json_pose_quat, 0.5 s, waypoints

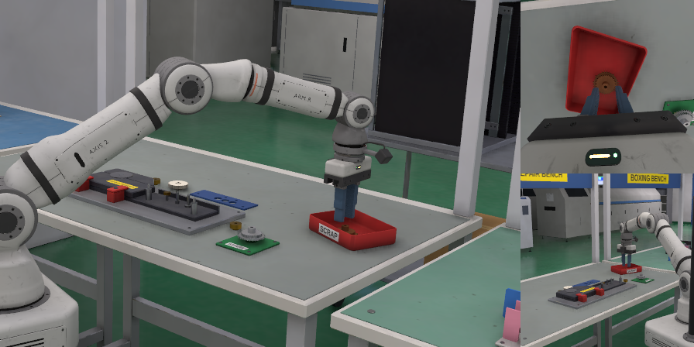R 741 -160 50, 0 1 -100, -96 -28 0, 30. Camera -448 -1467 592, 57 78 -25, 81 -58 5
{"arm": {"position": [0.741, -0.160, 0.050], "rotation": [0.001, -0.799, 0.602, 0.004], "gripper": 0.030}}

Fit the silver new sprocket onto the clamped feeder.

{"arm": {"position": [0.650, -0.134, 0.084], "rotation": [0.000, -0.799, 0.602, 0.004], "gripper": 0.033}}
